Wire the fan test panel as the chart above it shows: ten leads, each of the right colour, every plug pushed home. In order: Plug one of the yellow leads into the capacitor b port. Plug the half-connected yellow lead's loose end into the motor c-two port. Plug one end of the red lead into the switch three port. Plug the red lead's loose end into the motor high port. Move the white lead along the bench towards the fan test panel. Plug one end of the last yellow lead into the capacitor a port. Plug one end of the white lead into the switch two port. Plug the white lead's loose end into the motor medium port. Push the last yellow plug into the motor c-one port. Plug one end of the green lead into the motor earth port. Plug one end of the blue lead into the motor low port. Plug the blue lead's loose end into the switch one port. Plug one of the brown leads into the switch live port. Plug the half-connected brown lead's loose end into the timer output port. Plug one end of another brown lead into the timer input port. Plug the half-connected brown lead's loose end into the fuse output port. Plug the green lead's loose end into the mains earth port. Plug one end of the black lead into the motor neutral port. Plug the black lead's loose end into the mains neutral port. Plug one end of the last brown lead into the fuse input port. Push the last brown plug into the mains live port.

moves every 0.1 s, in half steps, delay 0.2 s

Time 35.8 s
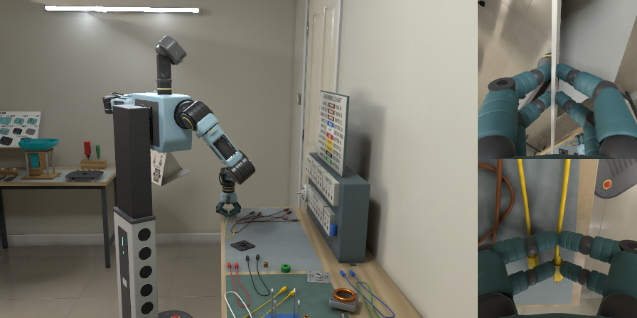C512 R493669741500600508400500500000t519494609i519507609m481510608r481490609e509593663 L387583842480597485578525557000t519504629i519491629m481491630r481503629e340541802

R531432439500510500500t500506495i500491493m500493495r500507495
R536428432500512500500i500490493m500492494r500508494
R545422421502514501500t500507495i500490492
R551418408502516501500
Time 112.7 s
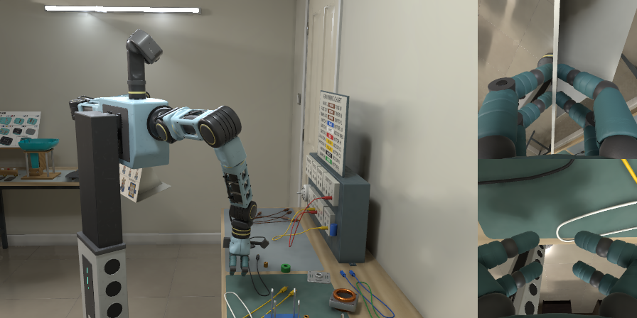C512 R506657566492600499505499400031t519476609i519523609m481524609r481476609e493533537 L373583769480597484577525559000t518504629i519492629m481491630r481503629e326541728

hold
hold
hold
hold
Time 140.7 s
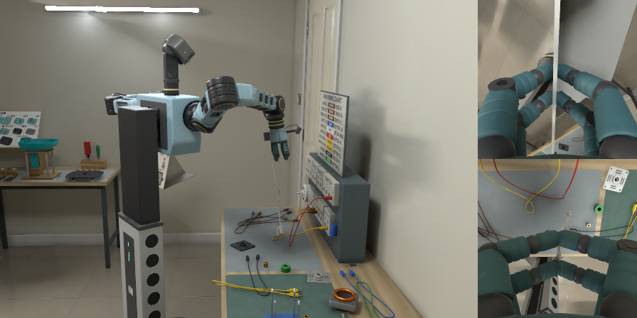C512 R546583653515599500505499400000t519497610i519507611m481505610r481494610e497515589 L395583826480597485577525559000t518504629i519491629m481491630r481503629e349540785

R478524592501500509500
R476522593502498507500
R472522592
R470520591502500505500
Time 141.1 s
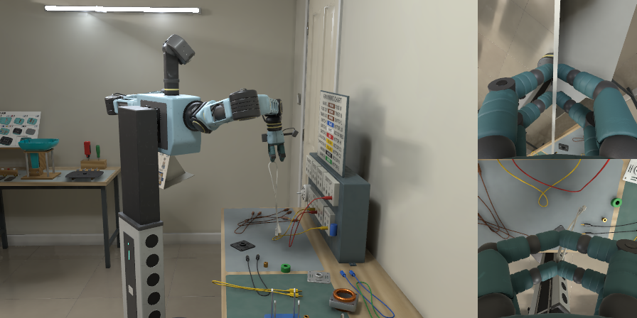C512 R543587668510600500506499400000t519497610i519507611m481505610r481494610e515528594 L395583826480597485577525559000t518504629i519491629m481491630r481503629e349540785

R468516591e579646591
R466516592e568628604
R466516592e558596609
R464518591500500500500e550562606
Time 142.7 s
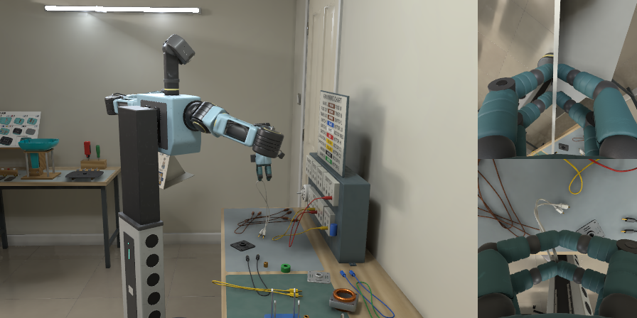C512 R533615686506600501506500400000t519497610i519507611m481505610r481494610e529555609 L395583826480597484577525559000t518504629i519491629m481491630r481503629e349540784

R509560418
R508562420
R510566422
R508568426
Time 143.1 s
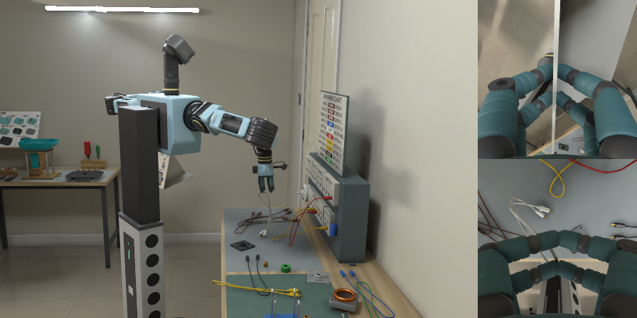C512 R535624673506600501506500400000t519497610i519507611m481505610r481494610e524546601 L395583826480597484577525559000t518504629i519491629m481491630r481503629e349540784

R508570428
R505570429
R507572430
R507574430
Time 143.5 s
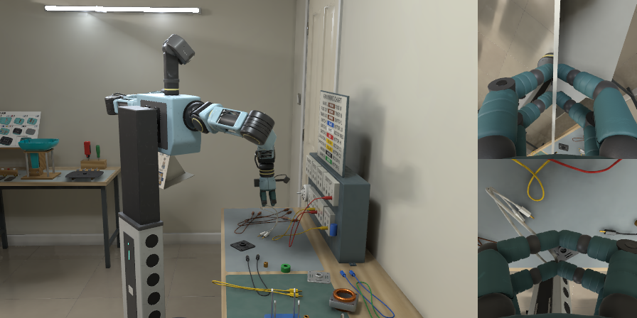C512 R536636662506600501506500400000t519497610i519507611m481505610r481494610e521541597 L395583826480597484577525559000t518504629i519491629m481491630r481503629e349540785

R506576432
R507576434
R508578439
R507578441
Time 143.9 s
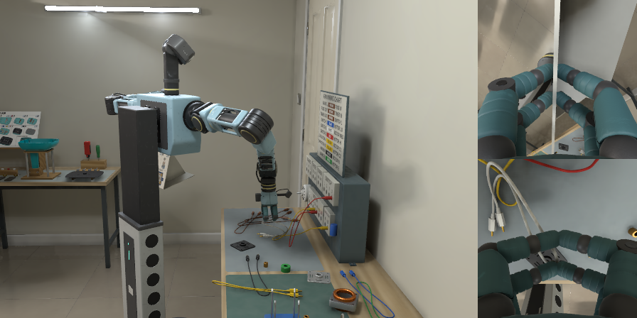C512 R538648652506600501506500400000t519497610i519507611m481505610r481494610e520541597 L395583826480597484577525559000t518504629i519491629m481491630r481503629e349540785

R506582443
R505580446
R503578456
R501570468
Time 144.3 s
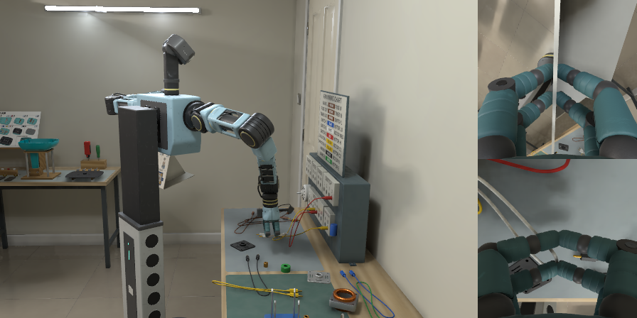C512 R539661643506600501506500400000t519497610i519507611m481505610r481494610e520546598 L395583826480597484577525559000t518504629i519491629m481491630r481503629e349540785

R500556477
R499542485
R499524491
hold
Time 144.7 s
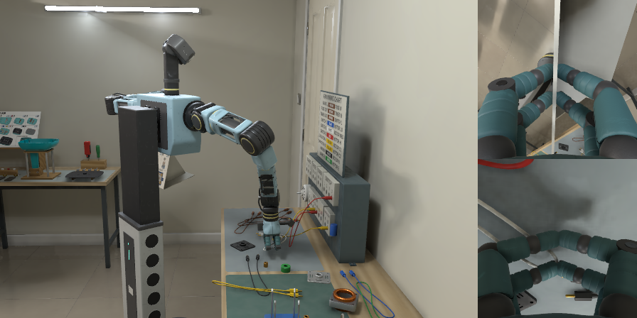C512 R539671639506600501506500400000t519497610i519507611m481505610r481494610e521552599 L395583826480597484577525559000t518504629i519491629m481491630r481503629e349540785

hold
hold
hold
hold
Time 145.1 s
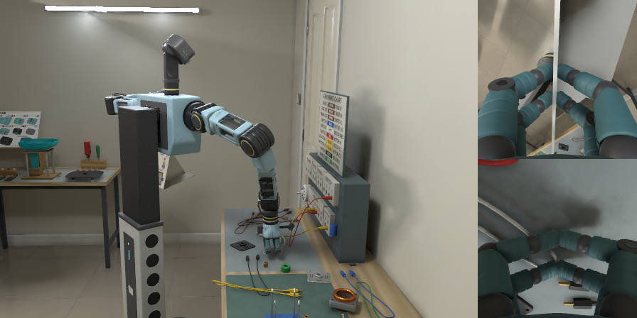C512 R539672638506600501506500400000t519497610i519507611m481505610r481494610e521553599 L395583826480597484577525559000t518504629i519491629m481491630r481503629e349540785

hold
hold
hold
hold
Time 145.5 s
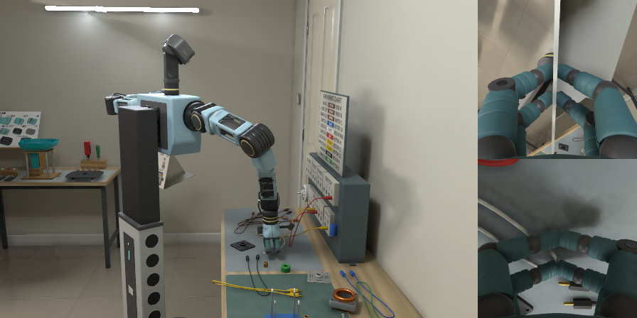C512 R539672638506600500506500400000t519497610i519507611m481505610r481494610e521553599 L395583826480597484577525559000t518504629i519491629m481491630r481503629e349540785

hold
hold
hold
hold
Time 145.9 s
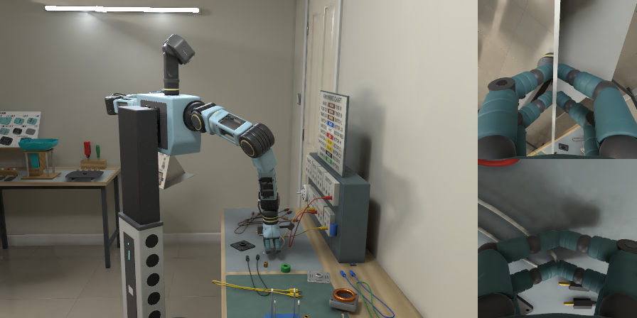C512 R539672638506600500506500400000t519497610i519507611m481505610r481494610e521553599 L395583826480597484577525559000t518504629i519491629m481491630r481503629e349540785

hold
hold
hold
hold
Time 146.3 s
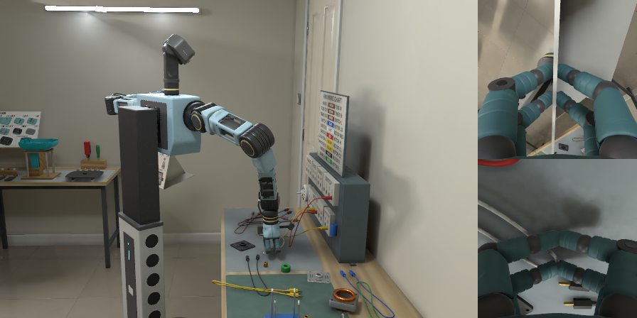C512 R539672638506600500506500400000t519497610i519507611m481505610r481494610e521553599 L395583826480597484577525559000t518504629i519491629m481491630r481503629e349540785

Rt500503495i500493493m500494494r500506494
R501500498t500493498i500503497m500505498r500495498
R501498498t500485499i500512498m500513499r500487499
R501486498i500513500m500514500r500487500
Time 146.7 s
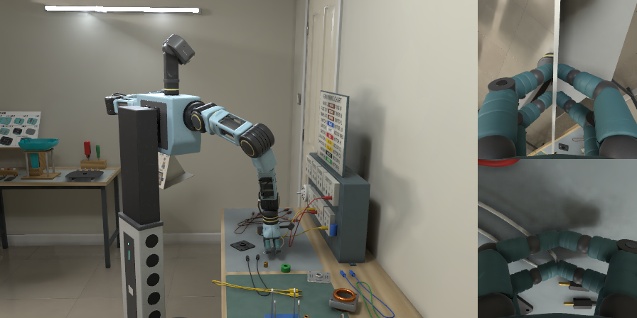C512 R539672638506600500506500400000t519495609i519507610m481506609r481494609e521553599 L395583826480597484577525559000t518504629i519491629m481491630r481503629e349540785

R500468496500502500500t500490501
R500440489500510500500t500496500i500505500
R503418475499524502500t500495500i500505500m500505500r500495500
R507412452501550503500t500495500i500505500m500505500r500495500
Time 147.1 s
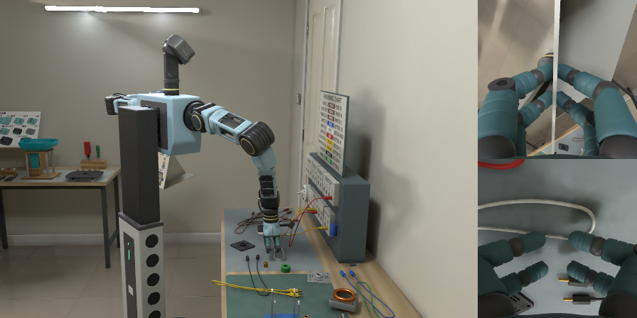C512 R540668638506600500504500400022t519481609i519519609m481519609r481481609e520549598 L395583826480597484577525559000t518504629i519491629m481491630r481503629e349540785

R510418427500578504500
R513430409502598505500
R512442400502608505500
R512452398502614505500
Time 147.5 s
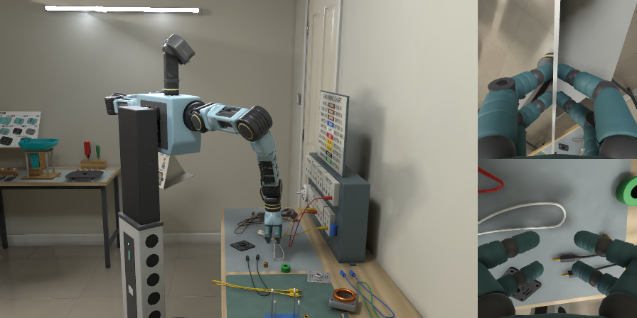C512 R541655629505600499470500405031t519476609i519523609m481524609r481477609e517535595 L395583826480597484577525559000t518504629i519491629m481491630r481503629e349540785

R511456397502616505500
R508460398503616503500
R507462400503616503500e467460490
R505464401504616501500
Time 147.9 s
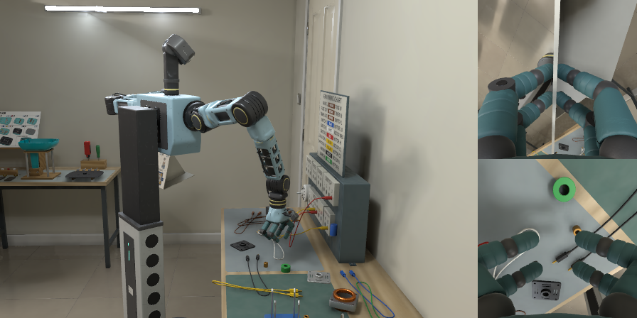C512 R543647613501600499419500441032t519476609i519524610m481524609r481476609e513524594 L395583826480597484577525559000t518504629i519491629m481491630r481503629e349540785

R503466405506616502500
R502468409506616500500
R503470412506616500500
R504474416504616500500
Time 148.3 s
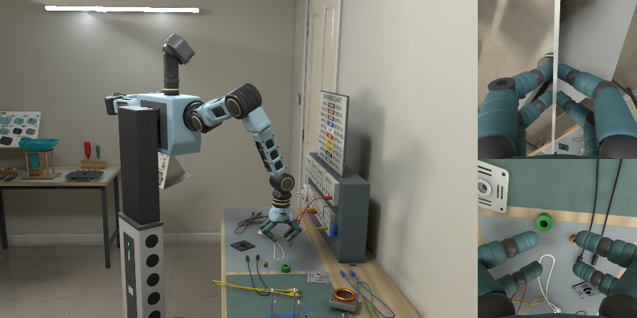C512 R543642598500600501400500501032t519476609i519524610m481524609r481476609e508519592 L395583826480597484577525559000t518504629i519491629m481491630r481503629e349540785

R505476417505616498500
R506482421503616497500
R508486422503618497500
R512496423501618496500e498510495
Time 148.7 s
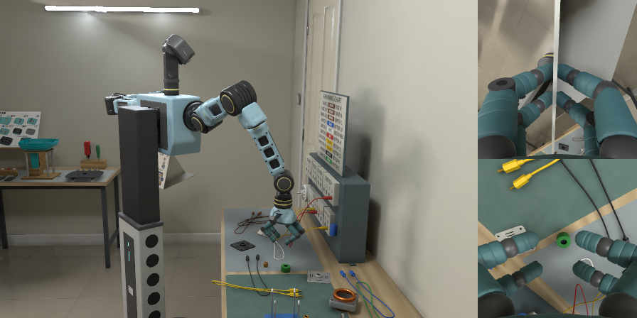C512 R544638585503600503421500561032t519476609i519524610m481524609r481476609e505517591 L395583825480597484577525559000t518504629i519491629m481491630r481503629e349540785

R515510426501614496500
R514544435501604496500
R512580445501590496500
R508612462500562496500
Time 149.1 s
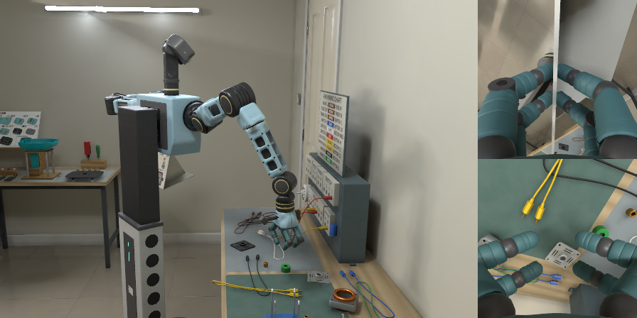C512 R546639573506600502473500596032t519476609i519524610m481524609r481476609e505521590 L395583825480597484577525559000t518504629i519491629m481491630r481503629e349540785

R504628478499536497500
R502616490
R501592496
R500556500
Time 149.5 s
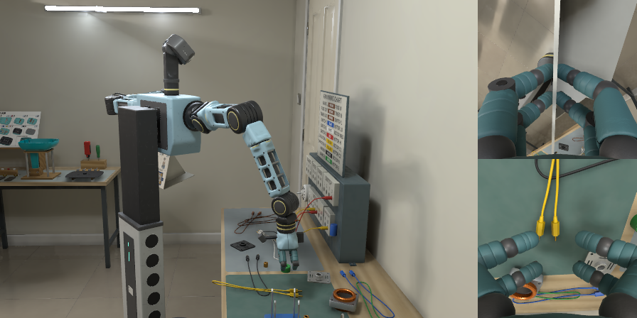C512 R547657568508600501501498600032t519476609i519524609m481524609r481476609e512537591 L395583825480597485577525559000t518504629i519491629m481491630r481503629e349540785

R500528500496498499500
hold
hold
hold
